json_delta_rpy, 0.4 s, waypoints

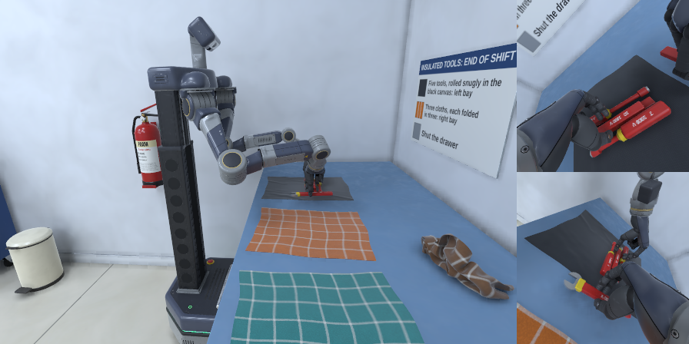R 499 -179 868, 0 0 -100, -1 100 0, 13, tips 15 33 124, 24 60 126, 6 61 125, -10 43 56, -22 42 51. L 525 11 859, 0 0 -100, -100 0 0, 26, tips 15 -26 124, 23 -67 126, 7 -67 125, -10 -40 64, -21 -39 59. Base. Camera 420 -1226 1282, -12 95 -30, 99 11 -4

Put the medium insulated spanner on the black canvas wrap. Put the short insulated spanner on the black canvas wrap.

{"right": {"position": {"x": 0.0, "y": 0.0, "z": 0.4}, "grip": 0.00, "thumb": {"thumb_x": 4.1, "thumb_y": 30.4, "thumb_z": -13.5}, "index": {"index_x": -3.3, "index_y": -17.9, "index_z": -7.0}, "middle": {"middle_x": -0.6, "middle_y": -13.2, "middle_z": -6.6}, "ring": {"ring_x": -0.3, "ring_y": -0.6, "ring_z": -0.4}, "little": {"little_x": 0.4, "little_y": 0.0, "little_z": -0.2}}, "left": {"position": {"x": -0.1, "y": -0.1, "z": 5.3}, "grip": 0.29, "thumb": {"thumb_x": 0.1, "thumb_y": 0.6, "thumb_z": 0.1}, "index": {"index_x": -0.6, "index_y": -0.4, "index_z": 0.0}, "middle": {"middle_x": -0.1, "middle_y": -2.2, "middle_z": -0.1}, "ring": {"ring_x": 0.0, "ring_y": 0.0, "ring_z": 2.0}, "little": {"little_x": 0.2, "little_y": -0.2, "little_z": -0.1}}, "base": {"forward": 0.1, "left": 0.0, "turn_left": 0.0}}
